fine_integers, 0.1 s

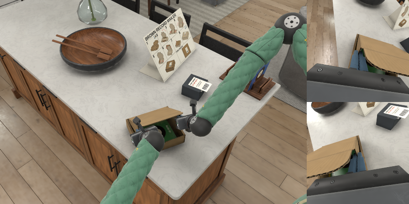R 737 42 1067, 76 -17 -63, -25 -97 -5, 2. L 781 243 1069, 76 -17 -63, -18 -98 5, 2. Base. Camera 141 614 2049, 56 -39 -73, -58 -82 0
73731,4209,106710,27517,-3828,13164,174,78138,24254,106929,27232,-2105,12935,175,0,0,0

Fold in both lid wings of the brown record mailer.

72510,4441,104130,26245,-3379,15117,33,76979,24707,104208,26061,-2355,14867,18,-6,3,5
